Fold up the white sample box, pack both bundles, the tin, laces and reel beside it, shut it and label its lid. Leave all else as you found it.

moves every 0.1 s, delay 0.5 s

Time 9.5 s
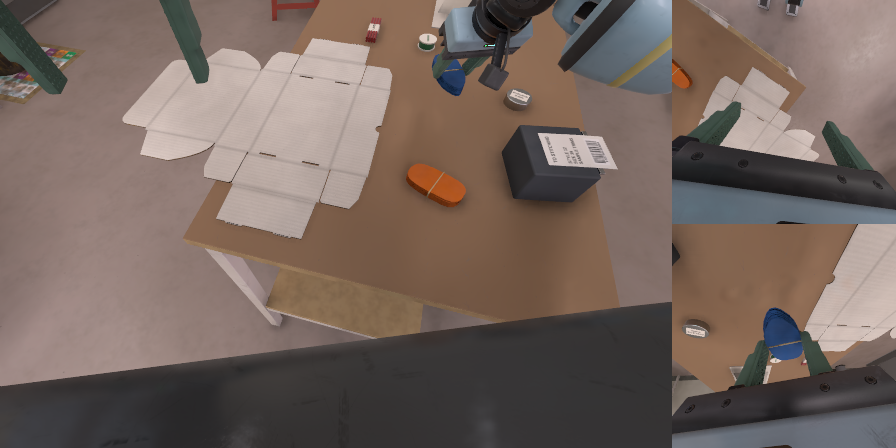C560 R554583366494588548401500487044e617545291 L456541310500600499401500488110e395520280 E493560

hold
hold
hold
hold
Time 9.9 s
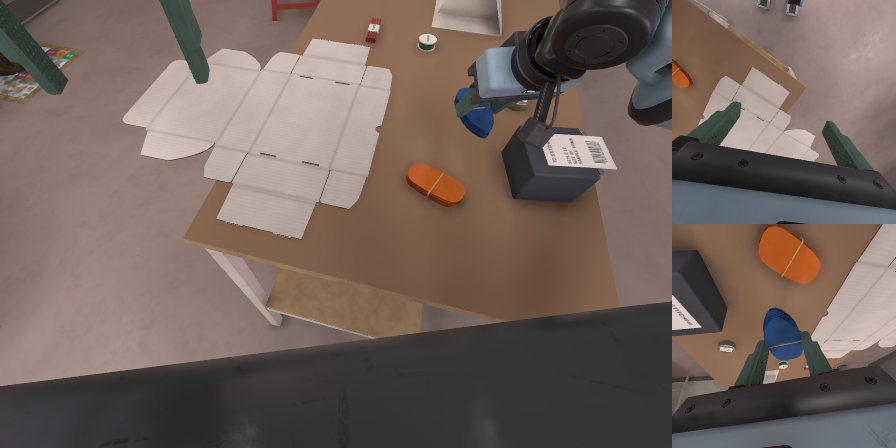C560 R557581341494588548401500488044e629543279 L456542310500600499401500488110e394520280 E493560

hold
B501502497
B502507491
B503513482
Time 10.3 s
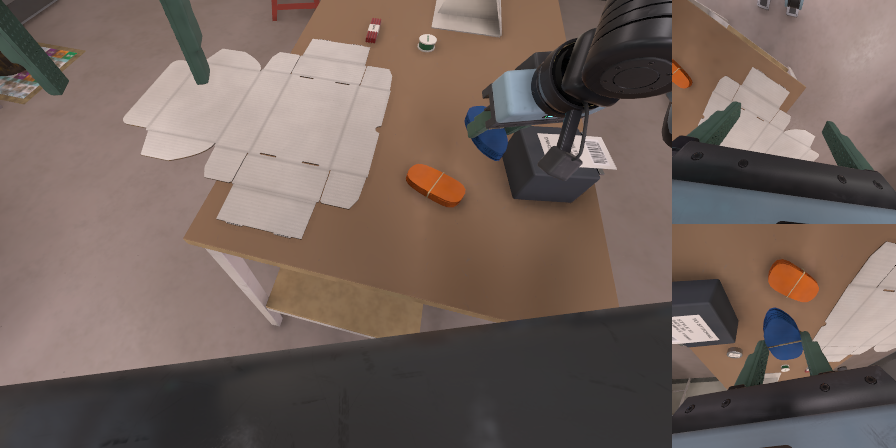C560 R557581336494588547401500488044e630543278 L456542310500600499401500488110e394520280 E493560

B505520473
B507525466
B509529461
B510532457
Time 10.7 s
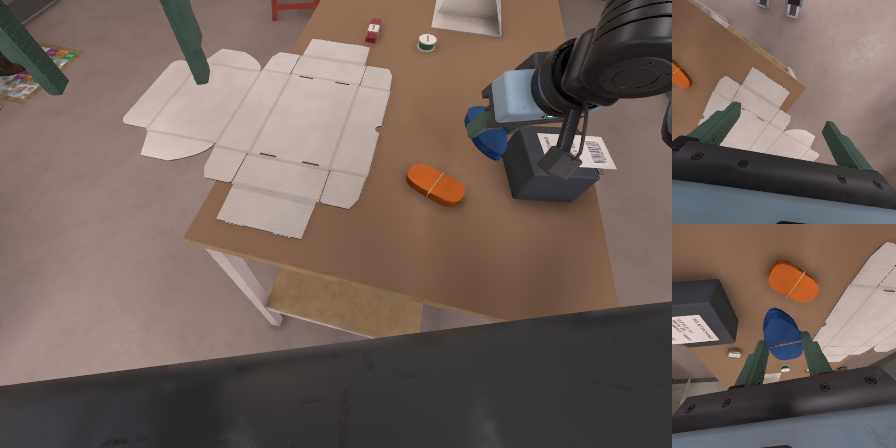C560 R557581336494588547401500488044e630543278 L456542310500600499401499488110e394520280 E493560

B511534454
R500500500 B511534453
B510533453
B509532455
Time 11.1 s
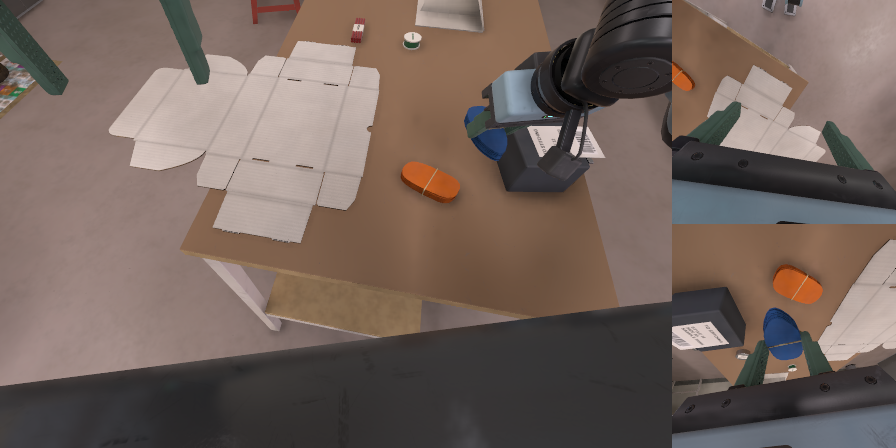C560 R557581336494588547401500488044e629543277 L456542310500600499401500488110e394520282 E493560

B509530459
B508526465
B506520472
B504515479
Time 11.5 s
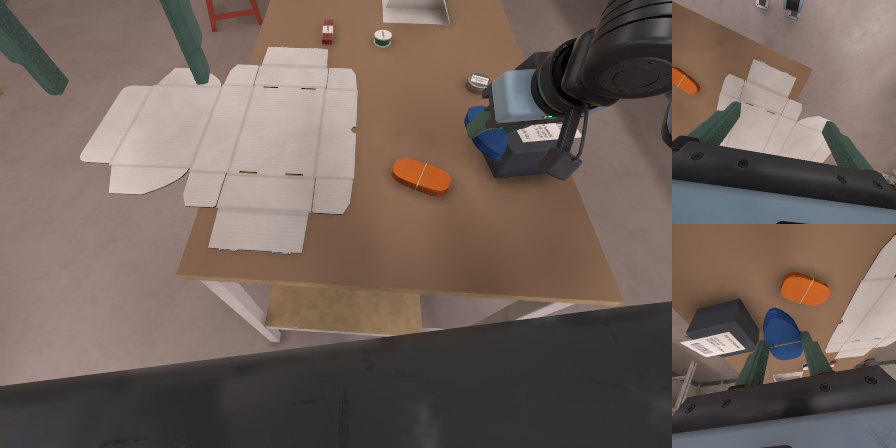C560 R558581336494588547401500488044e630543276 L456542310500600499401500488110e394520283 E493560

B503509487
hold
hold
hold
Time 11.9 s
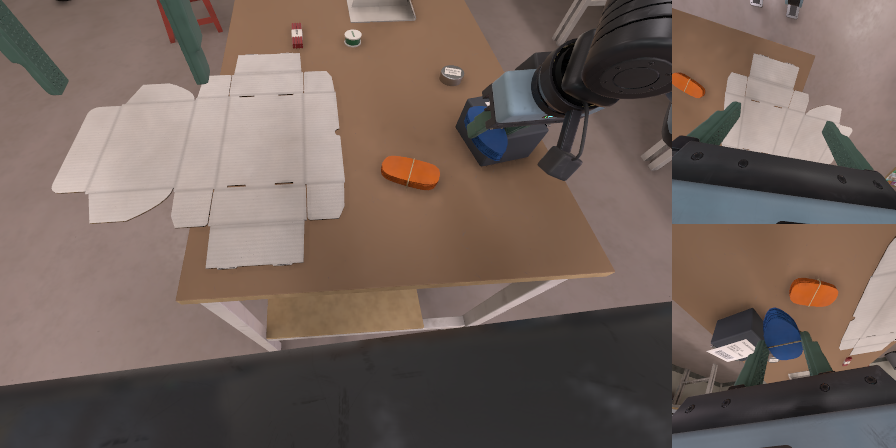C560 R558581336494588547401500488044e630543277 L456542310500600499401500488110e395520281 E493560

hold
hold
hold
hold
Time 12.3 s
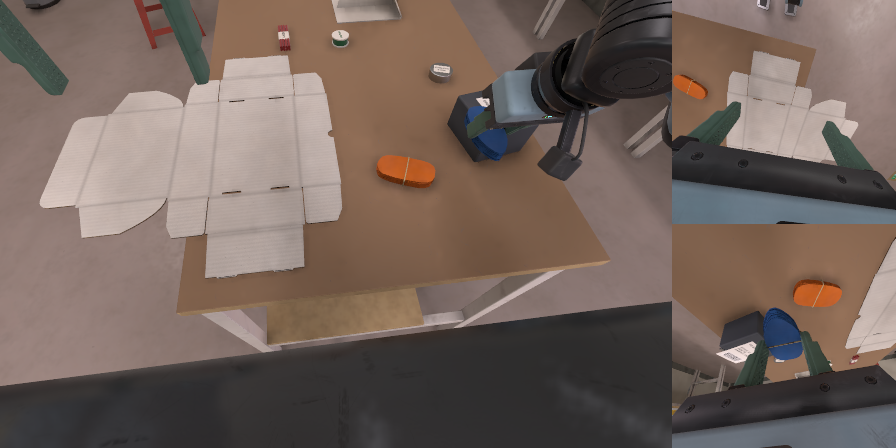C560 R558581336494588547401500488044e630543278 L456542310500600499401500488110e395520280 E493560

hold
E507491
E520475
E529463
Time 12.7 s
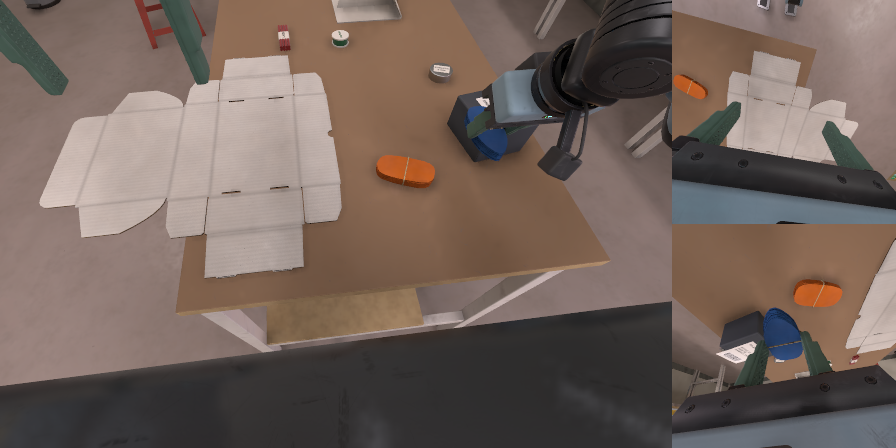C560 R558581336494588547401500488044e630543278 L456542310500600499401500488110e395520280 E493560

E526467
hold
hold
hold
hold
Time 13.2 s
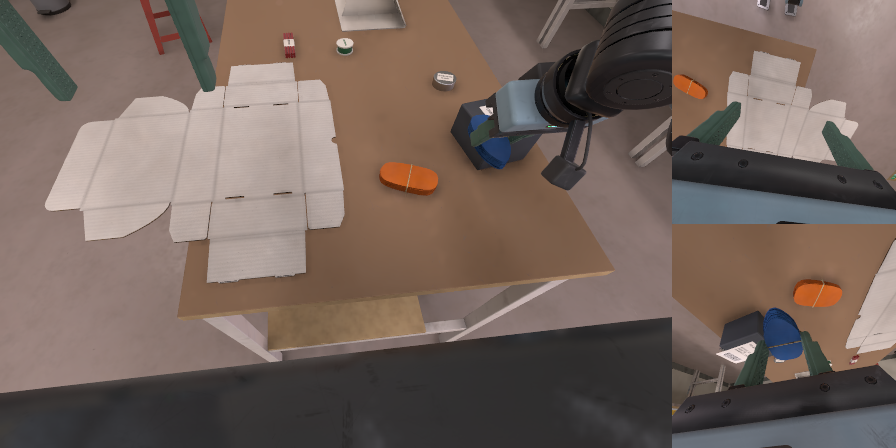C557 R562582333496588547400500493044e632544272 L460543311500600499400500493110e397521284 E496557

hold
hold
R525514501
R550528501
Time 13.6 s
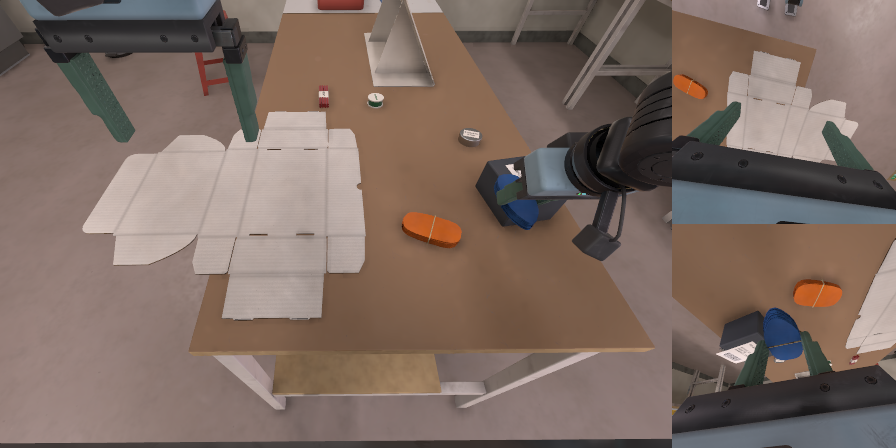C551 R569583326500588547400500500044e634546260 L465544312500600499400500500110e401523290 E500552

R561534501
R559533501
R551535501
R541537501
R525538501
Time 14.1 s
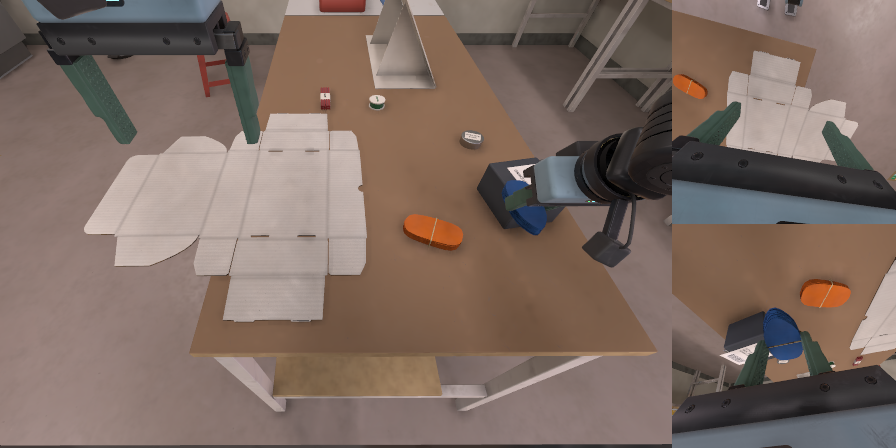C551 R583591327500588547400500500044e639547252 L465544312500600499400500500110e401523290 E500552

R511536500
R503528500
R500520500
R499511500
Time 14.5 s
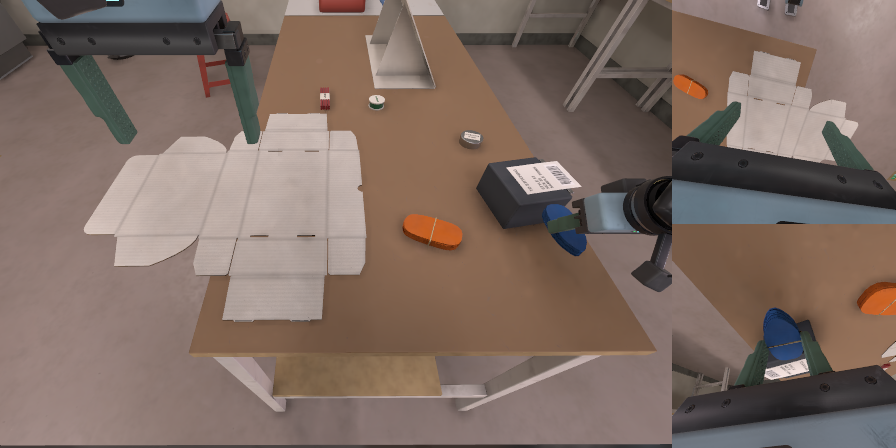C551 R601605327500588547400500500044e644547237 L465544312500600499400500500110e401523290 E500552

hold
hold
R500500500499501500536
hold
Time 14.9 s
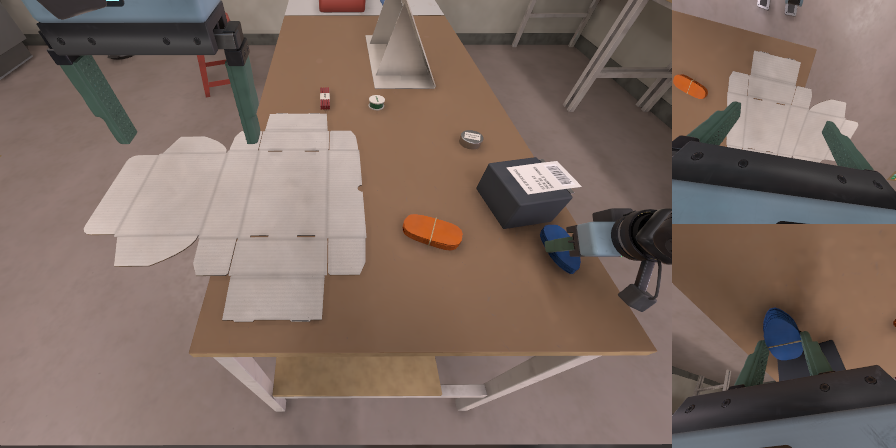C551 R604618327500588547400500500044e644550237 L465544312500600499400500500110e401523290 E500552

R500499500500500500500
hold
hold
hold
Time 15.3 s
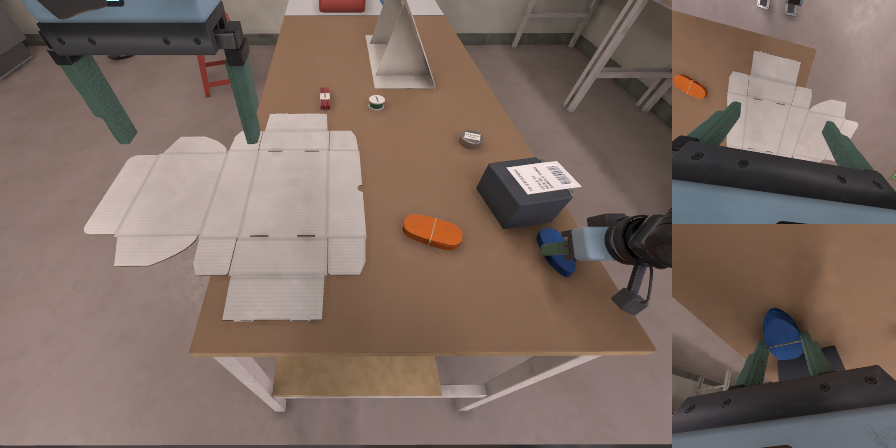C551 R604618327500588547400500501051e644550238 L465544312500600499400500500110e401523290 E500552

R500499500
R500490500
R500477500
R498462500500499500500e502487497
R492452501499496499500
R476460504495486496500
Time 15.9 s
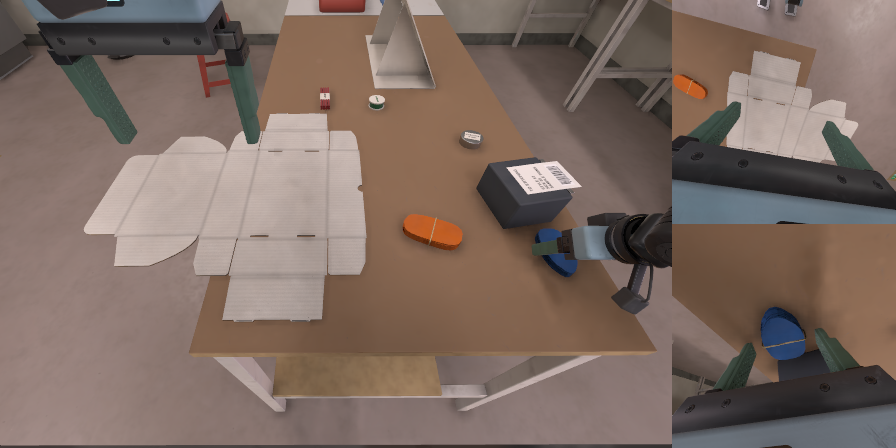C551 R604618327500588547400500501080e644550238 L465544312500600499400500500110e401523290 E500552

R460477507491477494500
R450490511489472493500
R447496511488470492500e475504554
R447499510488469492500e470501554
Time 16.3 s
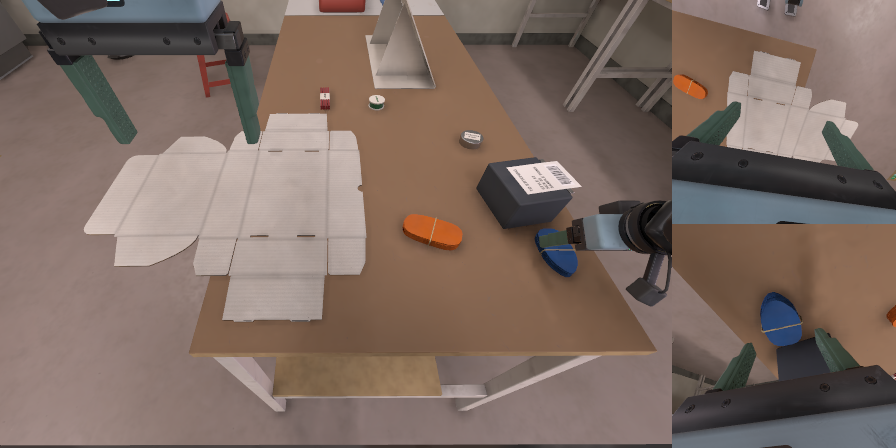C551 R603606327500588547400500499080e644546237 L466544312500600499400500500110e401523290 E500552

R447499510489470492500e465499553
R446499510489470493500
R447499510488470493500
R447499510489470492500
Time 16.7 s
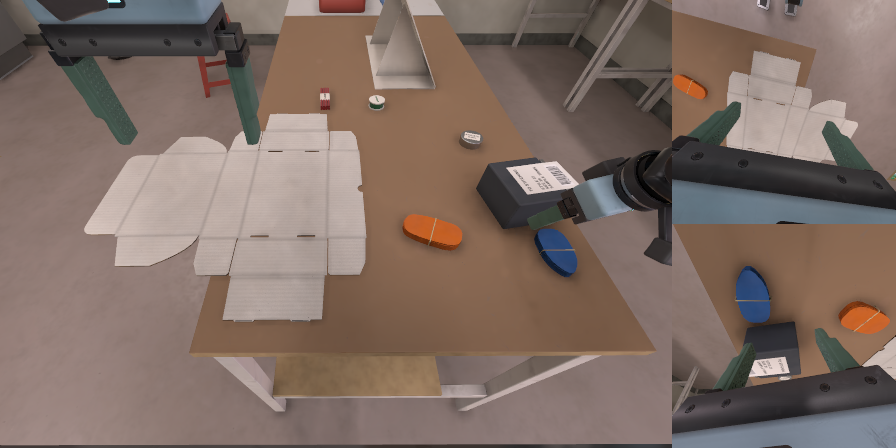C551 R586597331494594534407506465080e637548255 L465545312500600499400500500110e401523290 E500552

R450499509490472493500
R469499505494482496500
R490499502
R501500500500500500500
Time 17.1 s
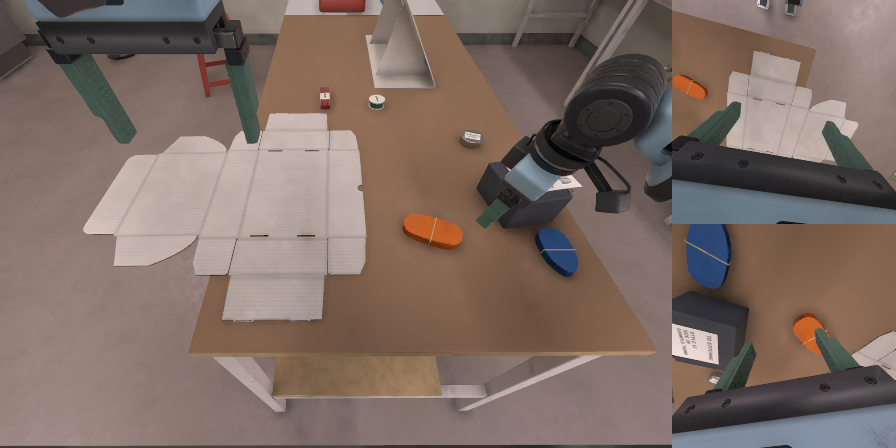C551 R563596335494599513433506426080e620547278 L465544312500600499400500500110e401523290 E500552

hold
R501503500500500500505
R504516501
R507529500500500500497
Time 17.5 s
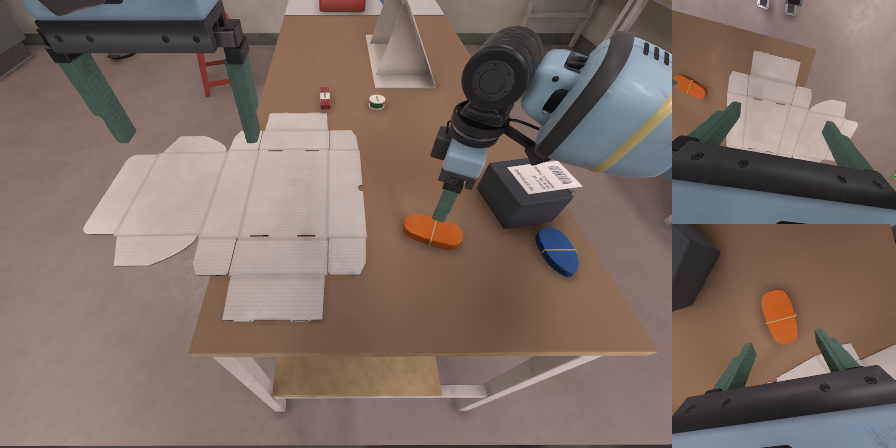C551 R546595338500600500462500408080e606546288 L466544312500600499400500500110e401523290 E500552

R508535500e505512495
R506534500501499500500
R503530500
R501526500
